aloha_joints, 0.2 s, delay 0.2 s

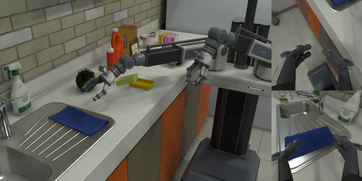R joints 30 93 205 0 -33 84, 775 -586 122, 75 -43 -50, -45 -89 8, 90, tips 0 -54 145, 12 52 147, -12 53 147. L joints -32 112 85 0 -81 89, 558 -143 196, 45 -28 -85, -53 -85 -1, 31, tips 0 25 146, 12 -23 147, -12 -23 147. Torso joints 622. Camera 1762 197 766, -79 -42 -45, -47 88 0
[-0.552, 1.963, 0.085, 0.000, -1.408, 1.561, 0.24, 0.000, 0.025, 0.146, 0.012, -0.023, 0.147, -0.012, -0.023, 0.147, 0.522, 1.625, 0.205, 0.006, -0.581, 1.474, 0.71, 0.000, -0.054, 0.145, 0.012, 0.052, 0.147, -0.012, 0.053, 0.147, 0.622]

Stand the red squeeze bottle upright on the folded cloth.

[-0.552, 1.963, 0.085, -0.001, -1.408, 1.561, 0.24, 0.000, 0.025, 0.146, 0.012, -0.023, 0.147, -0.012, -0.024, 0.147, 0.635, 1.749, 0.158, -0.016, -0.719, 1.554, 0.71, 0.000, -0.054, 0.145, 0.012, 0.053, 0.147, -0.012, 0.053, 0.146, 0.622]
